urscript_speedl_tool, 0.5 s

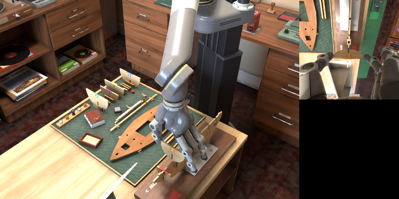R 58 778 686, 2 100 -2, 76 -2 -65, 92, tips 0 -60 176, 30 95 176, 0 55 178, -30 97 176. Base. Camera 1806, -2 64 76, 100 2 0

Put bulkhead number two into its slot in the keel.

speedl(in_tool([0.000, 0.001, 0.015, -0.01, -0.04, 0.00]), a=5)
rq_move(126)
set_thumb([0.000, 0.000, 0.000])
set_index([0.000, 0.000, 0.000])
set_middle([0.000, 0.000, 0.000])
set_ring([0.000, 0.000, 0.000])
set_base([0.000, 0.000, 0.000])
